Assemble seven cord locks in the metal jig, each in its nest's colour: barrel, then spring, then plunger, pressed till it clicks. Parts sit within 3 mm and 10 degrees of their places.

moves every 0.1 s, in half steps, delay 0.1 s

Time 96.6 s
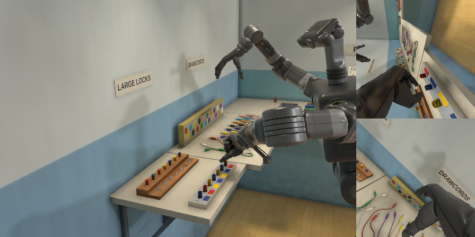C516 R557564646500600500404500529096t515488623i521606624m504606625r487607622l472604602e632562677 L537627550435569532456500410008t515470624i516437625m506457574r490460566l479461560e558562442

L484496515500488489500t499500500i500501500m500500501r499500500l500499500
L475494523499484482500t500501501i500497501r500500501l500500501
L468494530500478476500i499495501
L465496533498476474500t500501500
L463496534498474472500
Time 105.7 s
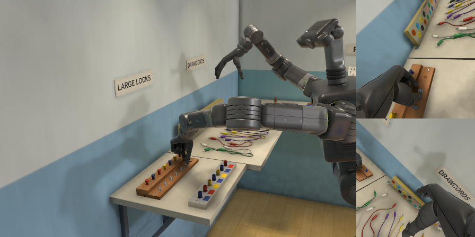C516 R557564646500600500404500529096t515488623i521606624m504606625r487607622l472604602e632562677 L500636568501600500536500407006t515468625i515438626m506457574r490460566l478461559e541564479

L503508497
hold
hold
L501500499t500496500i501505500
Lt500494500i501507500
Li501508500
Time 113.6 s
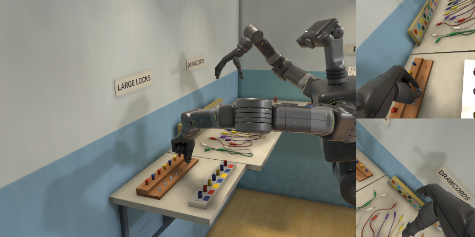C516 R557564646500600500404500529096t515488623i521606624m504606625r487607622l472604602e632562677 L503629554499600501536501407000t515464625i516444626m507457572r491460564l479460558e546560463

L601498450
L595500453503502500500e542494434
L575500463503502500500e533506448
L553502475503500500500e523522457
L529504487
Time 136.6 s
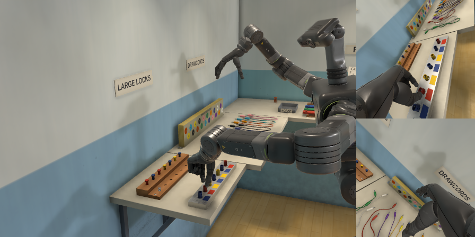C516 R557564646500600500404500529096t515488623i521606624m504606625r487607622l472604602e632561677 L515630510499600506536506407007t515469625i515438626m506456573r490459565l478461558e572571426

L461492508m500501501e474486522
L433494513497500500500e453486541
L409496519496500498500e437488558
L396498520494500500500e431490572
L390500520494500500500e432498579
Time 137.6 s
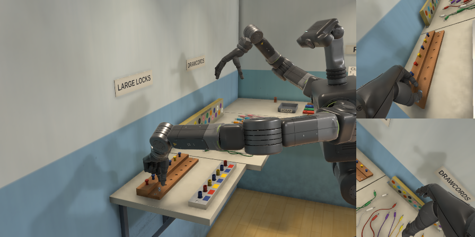C516 R557564646500600500404500529096t515488623i521606624m504606625r487607622l472604602e632561677 L476632517501600500536500407006t515468625i515438626m506457574r490459566l479461559e549571454

L497524497
L501516499
L503508500
hold
hold
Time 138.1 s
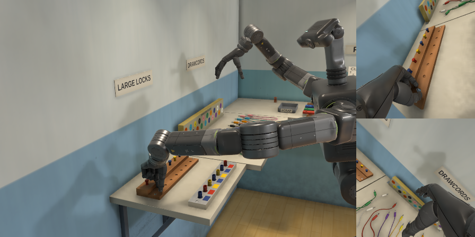C516 R557564646500600500404500529096t515488623i521606624m504606625r487607622l472604602e632561677 L475637517501600500536500407006t515468625i515438626m506457574r490459566l479461559e547575457

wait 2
L501498499t500495500i501504500
L501500499t500493500i501507500
hold
Lt500493499i501507499
Lt500496499i500504499
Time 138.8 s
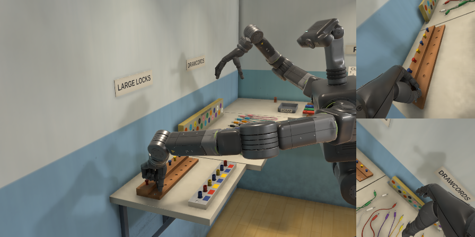C516 R557564646500600500404500529096t515488623i521606624m504606625r487607622l472604602e632561677 L475638517500600500536500407000t515463625i516443626m506457574r490459566l479461559e547575457

Lm500500499r500500499l500500499
L503490500m500500498r500500498
L503478500l500500498e501482501
L507464496m500500498e505478493
L520456490501500501500e514476476
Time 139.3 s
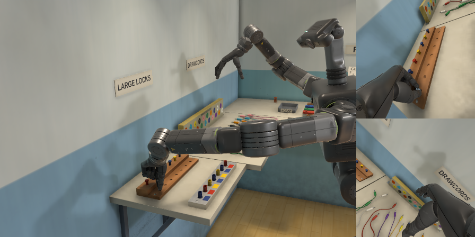C516 R557564646500600500404500529096t515488623i521606624m504606625r487607622l472604602e632561677 L475635517500600500536500407000t515463625i516443626m506457572r490459564l478461558e547574456

L546462476
L571466465503500503500
L591482454504500502500
L600492452e570500414
L600498452504500499500e574506421
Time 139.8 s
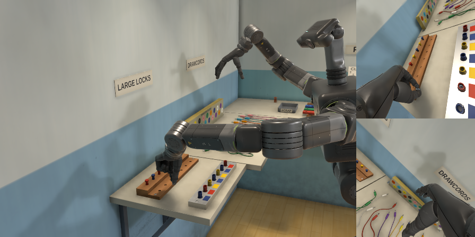C516 R557564646500600500404500529096t515488623i521606624m504606625r487607622l472604602e632562677 L490628509498600502536503407000t515463625i516443626m506457572r490459564l478461557e557569442

L594500454504500499500e579508427
L577500462503500500500
L555500474
L529504487501500499500
L510504496
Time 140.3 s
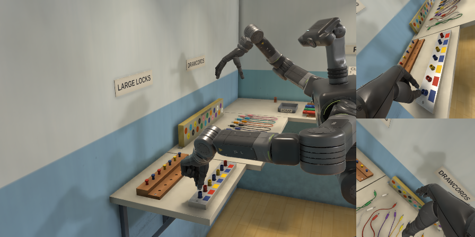C516 R557564646500600500404500529096t515488623i521606624m504606625r487607622l472604602e632561677 L509628500498600505536505407000t515463625i516443626m506457572r490459564l478461557e574571425

L501504499
hold
hold
hold
hold
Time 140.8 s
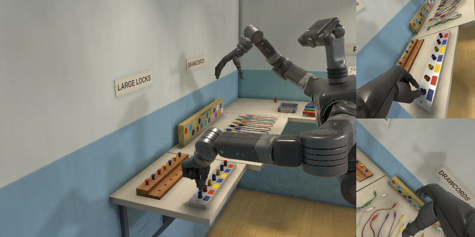C516 R557564646500600500404500529096t515488623i521606624m504606625r487607622l472604602e632561677 L510629500498600505536505407000t515463625i516443626m506457572r490459564l478461557e575572424

hold
hold
hold
L501496501
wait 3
L503498500500500503500
L504500499
L504502499501500504500
L503506500
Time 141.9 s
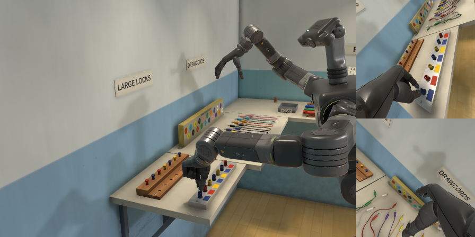C516 R557564646500600500404500529096t515488623i521606624m504606625r487607622l472604602e632561677 L510629500497600505536506407000t515463625i516443626m506457572r490459564l478461557e576572424

L503506500
L503506500
L503506500
L503508500
hold
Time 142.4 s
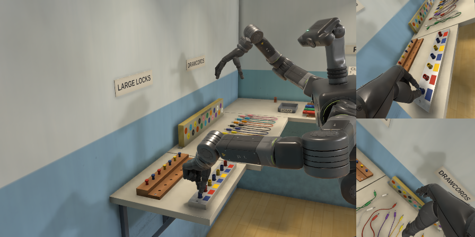C516 R557564646500600500404500529096t515488623i521606624m504606625r487607622l472604602e632561677 L510631500496600506536507407000t515463625i516443626m506457572r490459564l478461557e576573424

hold
L500498500
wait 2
Lt500497499r500500499
L503496500t500499500i500501500r500500499
Lt500501500i500499500r500500501
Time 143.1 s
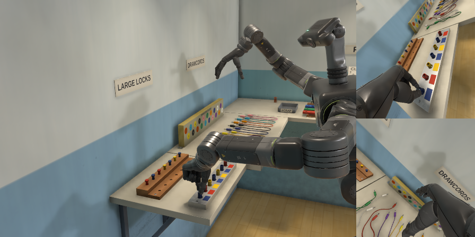C516 R557564646500600500404500529096t515488623i521606624m504606625r487607622l472604602e632561677 L510632500496600506536507407000t515463625i516443626m506457572r490459563l478461557e576573424

Lt500501500i500499500r500500501
Lt500502500i500498500
Lt500503500i499497500
L501490501t500506500i499495500
L500482500t500508499i499493499m500500502r500500501l500500501
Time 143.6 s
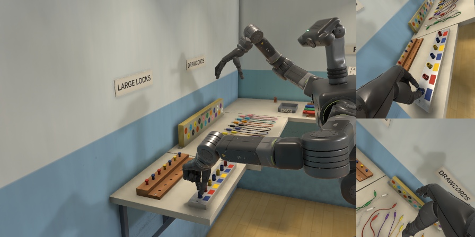C516 R557564646500600500404500529096t515488623i521606624m504606625r487607622l472604602e632561677 L510632500496600506536507407002t515466625i515441626m506457571r490459564l478461557e576573424

L497478503500498500500t500506499l500500502
L491478505499494499500t500503499m500500502r500500502
L471486516499484499500
L448492526499476499500
L429498535499468499500e449474542
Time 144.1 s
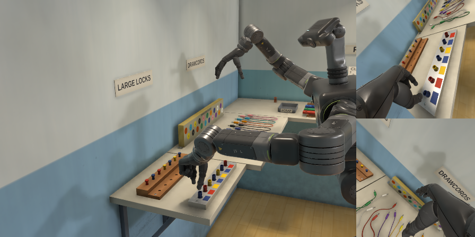C516 R557564646500600500404500529096t515488623i521606624m504606625r487607622l472604602e632561677 L505628502496600505543506410011t515472624i515435625m506457574r490460566l478461559e574571425

L420498541499462499500
L418496541499460499500
L418496541499460499500
L416496542496460498500e440474577
L416496542496460498500e444476581
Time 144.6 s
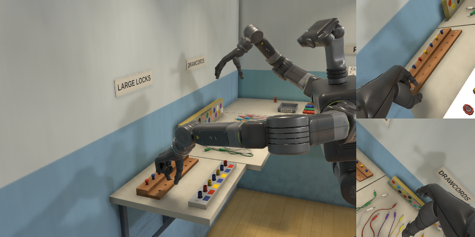C516 R557564646500600500404500529096t515488623i521606624m504606625r487607622l472604602e632561677 L485628512498600503570503429011t515472624i515435625m506457574r490460566l478461559e560566439

L416496542497460500500e445482588
L421496538499462499500e454484589
L436496531500470500500e464490576
L457504521499478501500e474502557
L477512510499488501500
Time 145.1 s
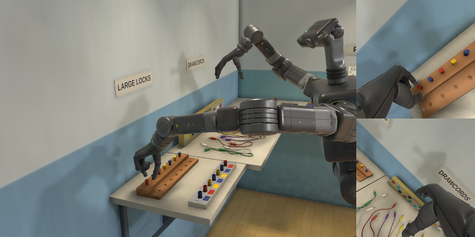C516 R557564646500600500404500529096t515488623i521606624m504606625r487607622l472604602e632561677 L466628522500600501588500453011t515472624i515435625m506457574r490460566l478461559e547561460

L491518502
L499518499
L501514499
L501506499
hold
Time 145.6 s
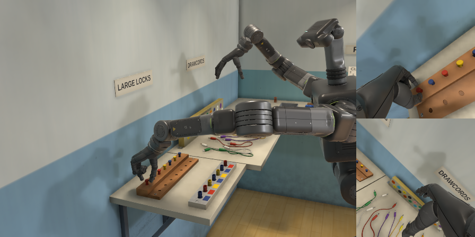C516 R557564646500600500404500529096t515488623i521606624m504606625r487607622l472604602e632561677 L463632523500600500590500456011t515472624i515435625m506457574r490460566l478461559e545563464

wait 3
Lt500496500i500505500
L503500500
Lt500496500i500505500
Lt500497500i501505500
Lt500497500i501505500
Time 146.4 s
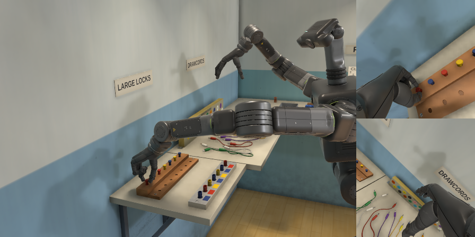C516 R557564646500600500404500529096t515488623i521606624m504606625r487607622l472604602e632561677 L463633523500600500590500456005t515468624i515439626m506457574r490460566l478461559e545564464

L501496499t500497500i501505500
L501490499t501500500i500502499
L501480499t501495499i501505498m500500499r500500499
L501468499t501491497i501509496m500500497r500500497l501500497
L506464497t501488496i502510496
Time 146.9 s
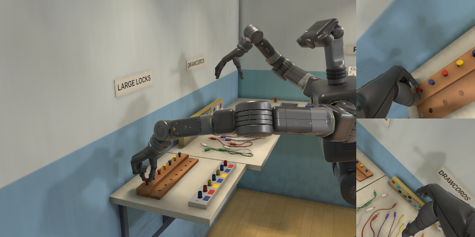C516 R557564646500600500404500529096t515488623i521606624m504606625r487607622l472604602e632562677 L463631523500600500590500456003t515468624i516443625m506457574r490460566l478461559e545563464

L520470495500498500500m500500497r500500497
L540480490i502510497m500500497r500500497l501499498
L567488484500498500500m500500497l501499498
L589494478501498501500m500500497r500500497l501499498e538492429
L603498473501498501500i501511496m500500497l500500498
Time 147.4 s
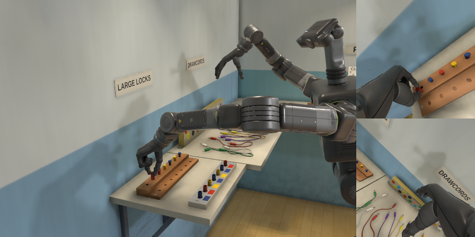C516 R557564646500600500404500529096t515488623i521606624m504606625r487607622l472604602e632561677 L471625521500600500590500457001t515465624i517443625m506456569r490460561l479460555e549559457

L609500473501498501500m500500497r500499497l500500498e549514420
L610500475500498500500e551518426
L607498475500498500500t501490497m500500497r500499497l500499498e552520433
L604496475500498500500e553514440
L599500477500498500500
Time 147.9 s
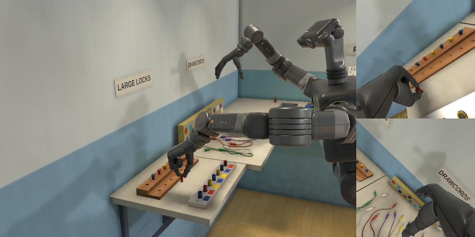C516 R557564646500600500404500529096t515488623i521606624m504606625r487607622l472604602e632562677 L497625514498600501591503459001t515466624i516443625m506456565r490459558l479460552e562561438

L579500482m500499499r500499499l500499499
L553500487
L527502494500498497500
L511506498
hold
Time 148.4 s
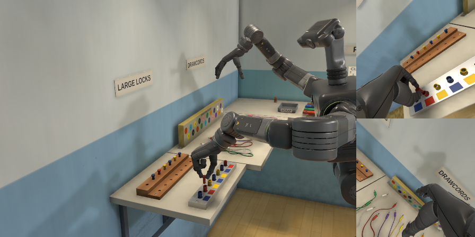C516 R557564646500600500404500529096t515488623i521606624m504606625r487607622l472604602e631562677 L514625510497600501592503460001t515466624i516443625m506455563r490458556l478458551e571565428

hold
hold
hold
hold
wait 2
L503500500501502501500
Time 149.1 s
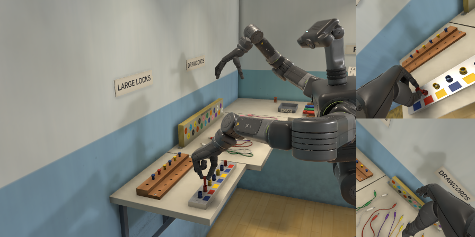C516 R557564646500600500404500529096t515488623i521606624m504606625r487607622l472604602e632562677 L514626510498600501592502461001t515466624i516443625m506455563r490458556l478458551e571565428

L503502500501502504500
L503506500503502506500
L503508500
L503510500
L503510500
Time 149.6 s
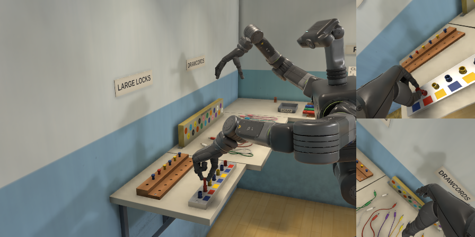C516 R557564646500600500404500529096t515488623i521606624m504606625r487607622l472604602e632562677 L515628510495600503591505459001t515466624i516443625m506455563r490458556l478458551e572566428

L500510500
L500510500
L501510499
L503510500
L503510500
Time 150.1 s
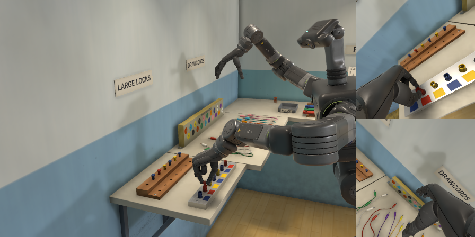C516 R557564646500600500404500529096t515488623i521606624m504606625r487607622l472604602e632562677 L514631510495600503591506459001t515466624i516443625m506455563r490458556l478458551e571567428

L503512500
L501514499
hold
hold
L503504497t501492498i501508498
L503496497t500497499i500503499
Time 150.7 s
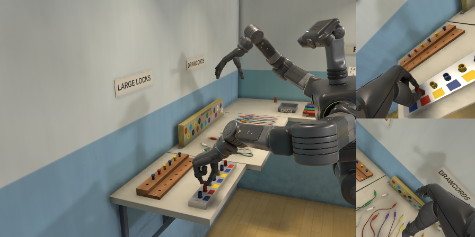C516 R557564646500600500404500529096t515488623i521606624m504606625r487607622l472604602e631562677 L514631511495600503591506459001t515466624i516444625m506455563r490458556l478458551e571568428

Lt500501500i500499500
L501498499t500502500
Lt500502500i500498500
Lt500502500i500498500
L503490500t500504500i499496500
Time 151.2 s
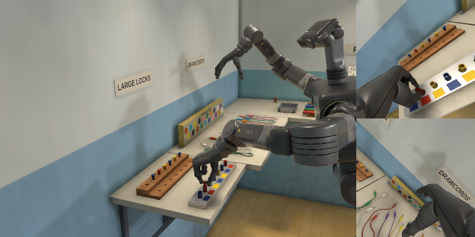C516 R557564646500600500404500529096t515488623i521606624m504606625r487607622l472604602e631562677 L514631510495600503591505459004t514468624i516442625m506455563r490458556l478458551e571568428

L503482500t500503500i499495500m500500502r500501501l500501501
L500472500t500501500i499495500m500500504r500503503
L497470503t501500501m500501504r500501506l501502505e501482504
L487476512m500503505r500501505l500501504e487478515
L471486524499500499500t501501500m500502505l500500504
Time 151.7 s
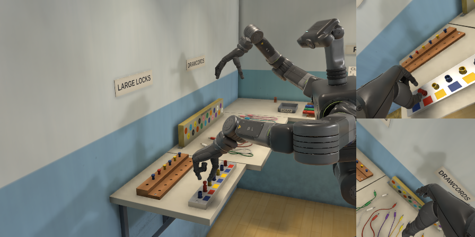C516 R557564646500600500404500529096t515488623i521606624m504606625r487607622l472604602e632562677 L514627510495600503591505460010t514471624i515436625m507456566r490460559l478460552e572566428

L449494542m500500503r500500502l500501504
L431496555499502499500m500500502r500500502l501501504
L421498565499502499500m500500502
L418498565499502499500r500500502e437480585
L419496566499502499500m500500502r500500502e443486588
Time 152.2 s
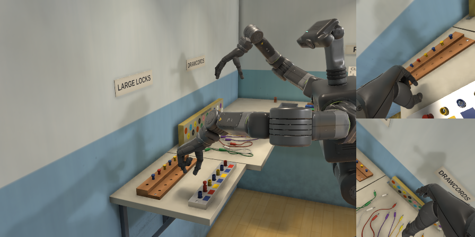C516 R557564646500600500404500529096t515488623i521606624m504606625r487607622l472604602e631562677 L500625522497600501591503459010t515472624i515435625m507458571r490460564l479461559e559561441

L418494565499502499500m500499502e450490587
L420498563e452502590
L423502561500502500500e458512587
L439510548500502500500e467518574
L459518532500502500500e478520553
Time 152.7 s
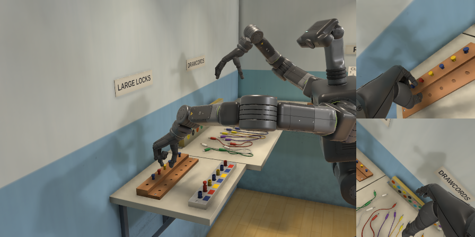C516 R557564646500600500404500529096t515488623i521606624m504606625r487607622l472604602e632561677 L479625538500600500590500457011t515472624i515435625m507457574r490460566l479461559e546559464

L478524515
L491524505
L499522499
L501516499
hold
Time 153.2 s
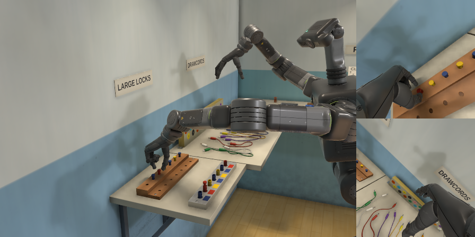C516 R557564646500600500404500529096t515488623i521606624m504606625r487607622l472604602e632561677 L473631543500600500590500456011t515472624i515435625m507457574r490460566l479461559e543563472

L501500499
hold
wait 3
L502498496
hold
hold
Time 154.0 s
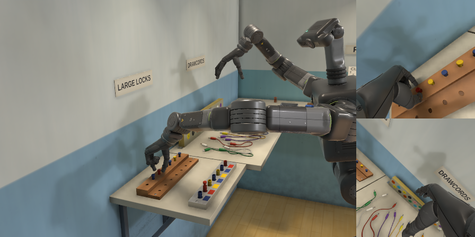C516 R557564646500600500404500529096t515488623i521606624m504606625r487607622l472604602e632561677 L473632543500600500590500456011t515472624i515435625m507457574r490460566l479461559e543564471

hold
Lt500496500i501505500
L503500497
Li501505500
Lt499497500i500505500
Lt500497500i500505500
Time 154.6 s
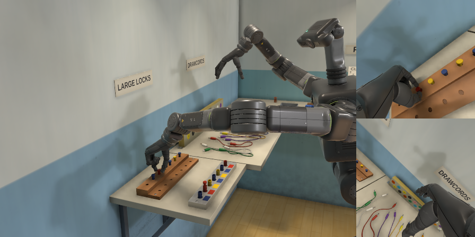C516 R557564646500600500404500529096t515488623i521606624m504606625r487607622l472604602e632561677 L474633543500600500590500456005t515468624i516440625m507457574r490460566l479461559e543564471

L501496499i500505500
L501488499t501500500i500502499
L501478499t500496499i501506498m499500499r500500499l500500499
L503468500t501491497i502510496m500500497r500500497l500500497
L507464502t501488496i502510496l501500497
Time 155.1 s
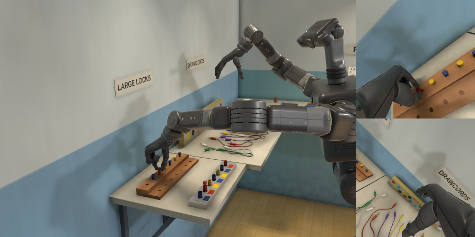C516 R557564646500600500404500529096t515488623i521606624m504606625r487607622l472604602e632561677 L473630543500600500590500456002t515468624i516443625m506457573r491460565l479461559e543563471

L524470505i502510496m500500497r500500497
L545480510m500500497r500500497l501499498e507478490
L574490519m500500497l500500498e512472484
L597496525500498500500t501490497m500500497r500500497l500500498e512474484
L609500530m500500497r499500497l500500498e510476488
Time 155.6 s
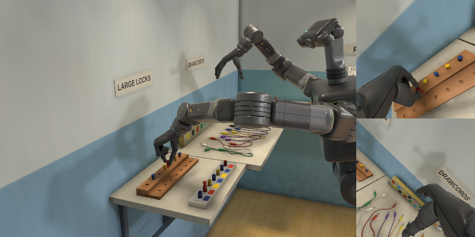C516 R557564646500600500404500529096t515488623i521606624m504606625r487607622l472604602e632561677 L485625546500600500590501456001t515466624i517444625m507457569r491460561l479461555e545558468

L609498530501498501500
L612498530m500500497r500499498l500499498
L611498529
L612498530500500500500e499484520
L611498531500498500500m500499498r499499499l500499499e496482531
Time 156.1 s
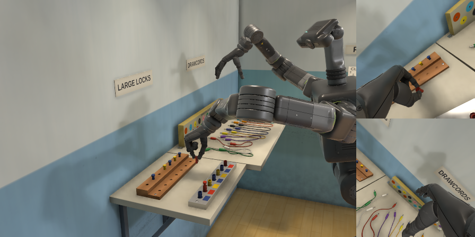C516 R557564646500600500404500529096t515488623i521606624m504606625r487607622l472604602e632562677 L513625554498600501590502457001t515466624i517444625m507457565r491459557l479460552e547554466

L611498531e494482541
L604498530e493488545
L583500522500500500500m500499499r500498499l500499499e494488541
L556502514
L528500507
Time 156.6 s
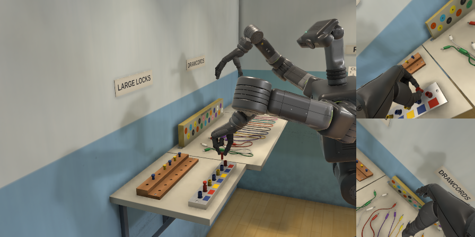C516 R557564647500600500404500529096t515488623i521606624m504606625r487607622l472604602e632562677 L537625561497600501591503459002t515466624i517444625m507455563r490458556l478458551e545550476

L511504500
L501502499
hold
hold
hold
hold
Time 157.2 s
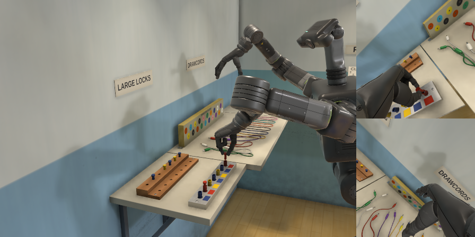C516 R557564646500600500404500529096t515488623i521606624m504606625r487607622l472604602e632562677 L539626561498600501591502458002t515466624i517444625m507455562r490457556l478458551e545550478

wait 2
L501500499
L501502499499498501500
L501506499
L500508497
L500508497
L502508496
